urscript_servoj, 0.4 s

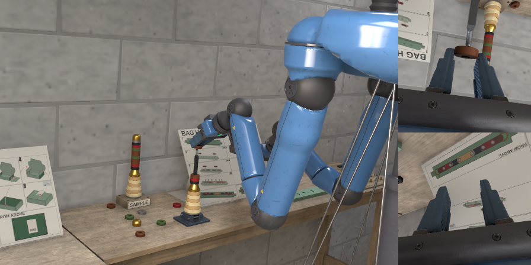R joints 3 7 117 -15 -90 22, 558 -302 128, 51 -29 -81, 50 87 0, 43. L joints -21 11 134 -12 -94 9, 552 85 275, 79 -7 -61, 9 100 0, 30. Torso joints 617. Base. Camera -514 1198 622, 68 -71 -20, -71 -70 8
servoj([0.0585, 0.1164, 2.0370, -0.2643, -1.5767, 0.3881]) # right
rq_move(139) # right
servoj([-0.3685, 0.1934, 2.3415, -0.2177, -1.6392, 0.1533]) # left
rq_move(175) # left
set_torso([0.617])
set_base([0.000, 0.000, 0.0000])

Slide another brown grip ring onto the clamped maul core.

servoj([-0.3676, 0.1337, 2.3120, -0.2164, -1.5519, 0.1717]) # left
rq_move(188) # left
set_base([0.000, 0.000, 0.0001])
